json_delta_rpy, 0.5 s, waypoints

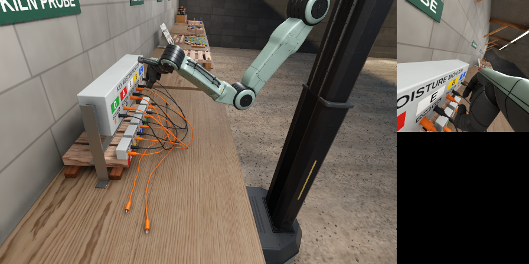R 700 0 279, 40 -24 -89, 16 -93 32, 10, tips 22 36 128, 23 77 131, 8 52 89, -13 48 80. Base. Camera 491 939 622, -3 -85 -53, -100 0 6

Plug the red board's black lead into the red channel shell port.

{"arm": {"position": {"x": -29.8, "y": -90.1, "z": 20.0}, "rotation": {"roll": -7.0, "pitch": 12.4, "yaw": 15.6}, "thumb": {"thumb_x": 0.1, "thumb_y": -0.6, "thumb_z": 0.8}, "index": {"index_x": 0.0, "index_y": -0.4, "index_z": -0.1}, "middle": {"middle_x": 0.0, "middle_y": -0.2, "middle_z": 0.0}, "ring": {"ring_x": 0.0, "ring_y": 0.4, "ring_z": -0.4}}, "base": {"forward": 0.2, "left": 0.0, "turn_left": 0.0}}
